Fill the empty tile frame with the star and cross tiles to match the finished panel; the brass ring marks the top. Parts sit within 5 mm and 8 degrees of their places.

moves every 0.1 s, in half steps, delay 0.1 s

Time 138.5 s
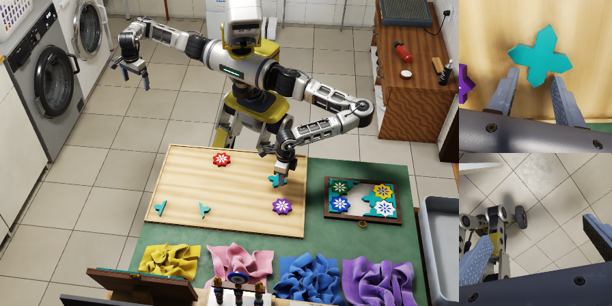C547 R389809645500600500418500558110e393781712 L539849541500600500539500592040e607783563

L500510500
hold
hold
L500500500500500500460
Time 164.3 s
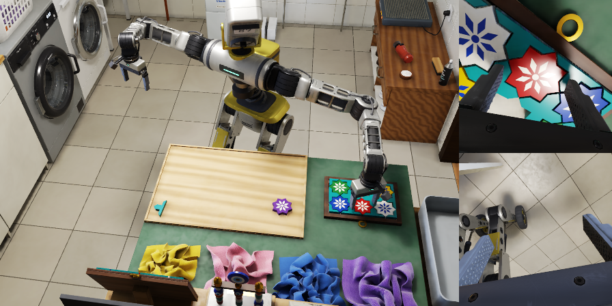C547 R389809645500600500418500558110e393782712 L609846509500600500403500475076e614793581

L474466504500504500460e498506498
L453470506500506500460
L433476510500508500470
L413488513500510500500
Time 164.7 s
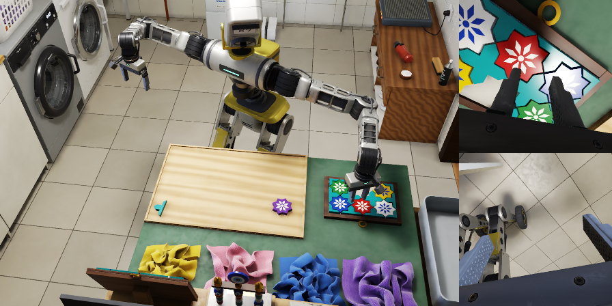C547 R389809645500600500418500558110e393782712 L601839510500600500402500478036e614794580

L398496516500510500500
L392500515500510500500
L392500515502508502500e489490469
L394500515502508502500e485488463
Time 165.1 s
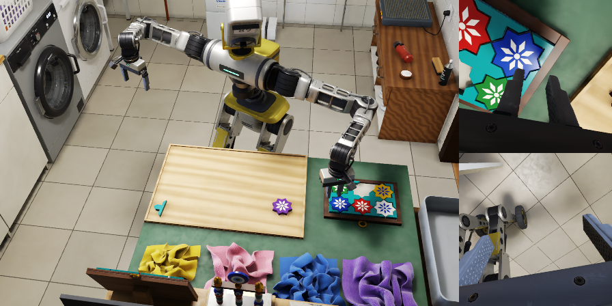C547 R389809645500600500418500558110e393782712 L578838513501600500401501486028e613791577

L394500515500510502500
L392500517500510500500
L392500515500508500500
L392500515500508502500
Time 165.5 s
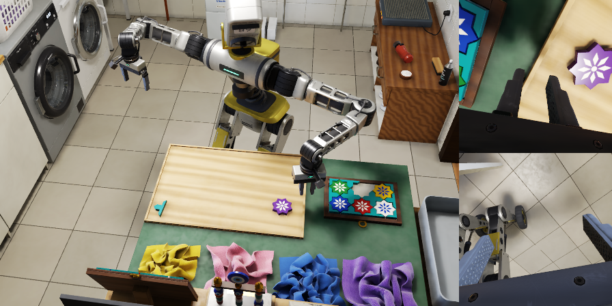C547 R389809645500600500418500558110e393782712 L555838517501600500400501493028e609786567

L394500515500510502500
L394500515500510502500
L392500515500508502500
L392500515500508500500e421456437
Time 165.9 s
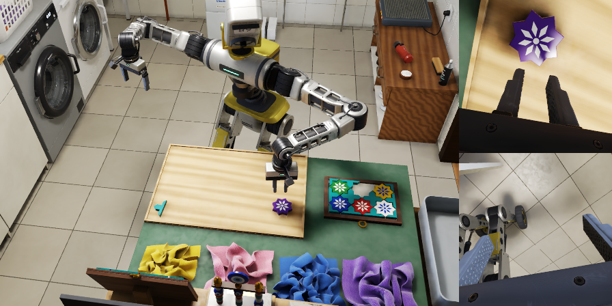C547 R389809645500600500418500558110e393782712 L531838520500600500400500500028e598777553

L394500515500510500500e412456443
L394498515500510502500e408466450
L394500515502508502500e405474458
L394500515500508502500
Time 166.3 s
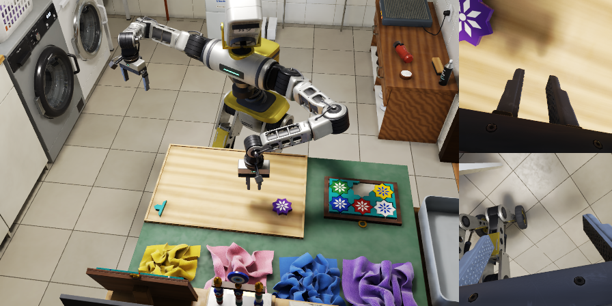C547 R389809645500600500418500558110e393781712 L507838524501600500400501507028e579768540

L392498515500510502500
L392498515500510500500
L392500515500510500500
L394500515500510502500e396494495
